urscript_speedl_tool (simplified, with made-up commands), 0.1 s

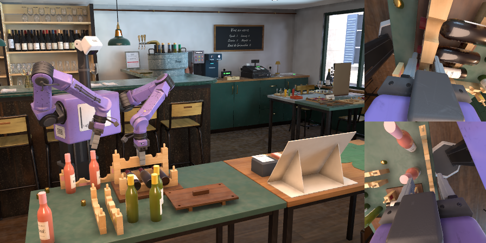R -467 490 1664, -28 95 -11, -37 0 93, 61. L -226 586 1667, 0 100 -1, 37 -1 -93, 40. Base. Camera 1507, 0 22 98, 100 2 0

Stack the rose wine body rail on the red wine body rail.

right: speedl(in_tool([0.050, -0.207, -0.061, 0.04, -0.20, 0.01]), a=5)
right: rq_move(90)
left: speedl(in_tool([0.001, -0.001, -0.065, 0.00, 0.00, 0.00]), a=5)
left: rq_move(147)
set_base([0.000, 0.000, 0.00])
